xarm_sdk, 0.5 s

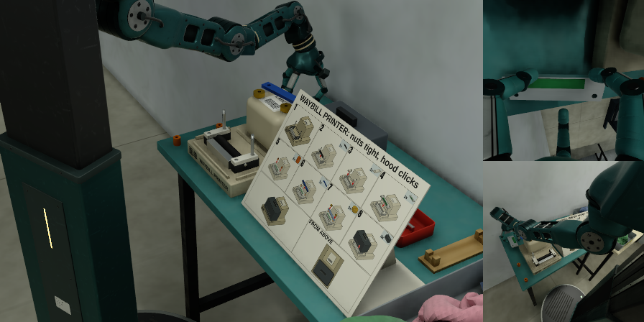R 637 -74 57, -19 9 -98, -54 82 18, 82, tips 0 -49 152, 43 25 152, -43 25 152. Base. Camera -841 -956 994, 68 49 -55, 59 -81 0
arm.set_servo_cartesian([636.5, -74.0, 57.0, 169.3, -6.2, -145.3])
arm.set_gripper_position(470)
arm.move_thumb(0.0, -49.1, 152.4)
arm.move_index(42.7, 24.6, 152.2)
arm.move_middle(-42.6, 24.6, 152.5)
base.move(0.0, 0.0, 0.0)

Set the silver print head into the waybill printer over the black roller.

arm.set_servo_cartesian([631.9, -71.3, 34.2, 169.3, -6.2, -145.3])
arm.set_gripper_position(355)
arm.move_thumb(0.0, -40.8, 152.4)
arm.move_index(36.2, 20.6, 152.3)
arm.move_middle(-36.1, 20.5, 152.5)
